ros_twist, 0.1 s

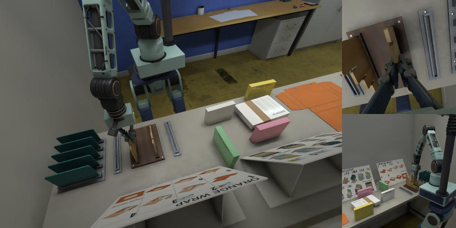R 424 -230 92, 0 0 -100, -8 -100 0, 5. Base. Camera 842 -151 638, -66 17 -73, 34 94 -8

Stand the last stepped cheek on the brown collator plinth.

twist: {linear: {x: 0.000, y: 0.000, z: 0.000}, angular: {x: 0.00, y: 0.00, z: 0.00}}
gripper: {position: 0.019}
cmd_vel: {linear: {x: 0.000, y: 0.000}, angular: {z: 0.00}}
